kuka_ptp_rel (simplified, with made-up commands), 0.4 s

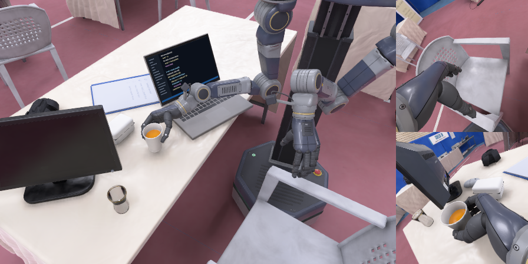R joints 57 -3 -9 99 24 -29 49, 462 -499 80, 90 8 -43, 8 -100 -2, 50, tips 14 14 124, 21 81 125, 4 79 125, -12 77 122, -27 78 109. L joints -71 36 32 95 -48 -102 52, 429 -45 123, -3 -12 -99, -87 -49 9, 96, tips 15 12 123, 21 -106 124, 4 -106 125, -13 -107 122, -28 -104 102. Torso joints 526. Camera 1036 -118 789, -66 -25 -71, -35 94 0

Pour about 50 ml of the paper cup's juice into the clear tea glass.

R: PTP_REL {A1 -9.56, A2 10.27, A3 -7.20, A4 2.76, A5 -34.35, A6 -16.18, A7 40.45}
R: GRIP(33.8)
R: SET_thumb({thumb_x 1.0, thumb_y 1.3, thumb_z 0.0})
R: SET_index({index_x -0.1, index_y -1.6, index_z 0.3})
R: SET_middle({middle_x -0.1, middle_y -2.4, middle_z -0.4})
R: SET_ring({ring_x 0.0, ring_y -1.2, ring_z 0.1})
R: SET_little({little_x -0.1, little_y -1.3, little_z 0.0})
